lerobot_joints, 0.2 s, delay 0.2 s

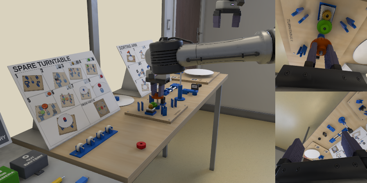R joints 115 -3 -94 63 -66 97 -113, 532 101 1175, 0 0 -100, 0 100 0, 94. L joints 75 63 -83 89 83 -84 -24, 535 439 888, 0 0 -100, 77 64 0, 22. Torso joints 287. Base. Camera -443 905 1217, 90 -34 -29, -36 -93 -1
{"right_j1.pos": 114.6, "right_j2.pos": -2.9, "right_j3.pos": -93.8, "right_j4.pos": 63.4, "right_j5.pos": -65.7, "right_j6.pos": 96.5, "right_j7.pos": -113.1, "right_grip.pos": 100, "left_j1.pos": 75.0, "left_j2.pos": 63.0, "left_j3.pos": -82.5, "left_j4.pos": 89.3, "left_j5.pos": 83.4, "left_j6.pos": -84.1, "left_j7.pos": -23.8, "left_grip.pos": 24, "t1.pos": 287.0, "forward.pos": 0.0, "left.pos": 0.0, "turn_left.pos": 0.0}

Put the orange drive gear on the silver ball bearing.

{"right_j1.pos": 114.6, "right_j2.pos": -2.9, "right_j3.pos": -93.8, "right_j4.pos": 63.3, "right_j5.pos": -65.7, "right_j6.pos": 96.5, "right_j7.pos": -113.1, "right_grip.pos": 100, "left_j1.pos": 72.5, "left_j2.pos": 62.3, "left_j3.pos": -83.0, "left_j4.pos": 88.2, "left_j5.pos": 82.2, "left_j6.pos": -81.3, "left_j7.pos": -24.0, "left_grip.pos": 11, "t1.pos": 287.0, "forward.pos": 0.0, "left.pos": 0.0, "turn_left.pos": 0.0}
